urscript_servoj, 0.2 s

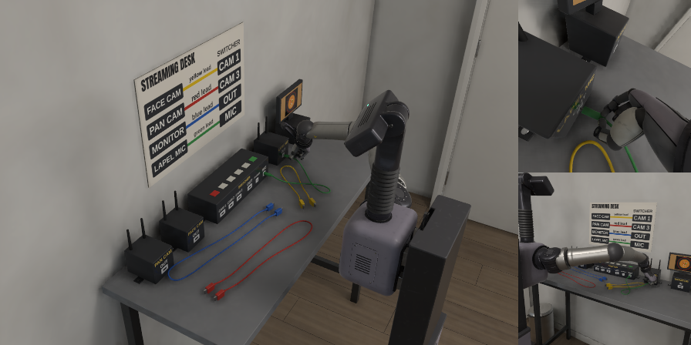R joints 118 62 39 65 91 54 -69, 567 -504 20, 43 27 -86, -9 -94 -34, 0, tips 13 32 90, 16 45 92, 6 38 52, -8 36 47. Torso joints 755. Base. Camera -260 1089 1164, 43 -71 -56, -85 -52 0
servoj([2.0527, 1.0765, 0.6724, 1.1263, 1.5910, 0.9472, -1.2080])
rq_move(255)
set_thumb([0.013, 0.032, 0.090])
set_index([0.016, 0.045, 0.092])
set_middle([0.006, 0.038, 0.052])
set_ring([-0.008, 0.036, 0.047])
set_torso([0.755])
set_base([0.000, 0.000, 0.0000])

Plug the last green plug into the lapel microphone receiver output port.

servoj([2.0139, 1.0376, 0.6911, 1.0686, 1.6281, 0.9391, -1.2325])
set_thumb([0.016, 0.042, 0.085])
set_index([0.018, 0.035, 0.086])
set_middle([0.006, 0.037, 0.053])
set_base([0.000, 0.000, -0.0004])
